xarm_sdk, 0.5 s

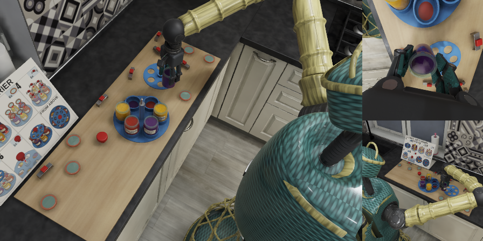R 655 -229 1037, 0 0 -100, 95 -32 0, 53. Base. Camera 233 544 2036, 22 -51 -83, -84 -54 11
arm.set_servo_cartesian([654.8, -228.6, 1036.9, -179.8, 0.1, 71.6])
arm.set_gripper_position(405)
base.move(0.0, 0.0, 0.0)

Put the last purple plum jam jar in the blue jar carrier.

arm.set_servo_cartesian([707.2, -118.6, 1046.0, -180.1, -0.3, 68.0])
arm.set_gripper_position(330)
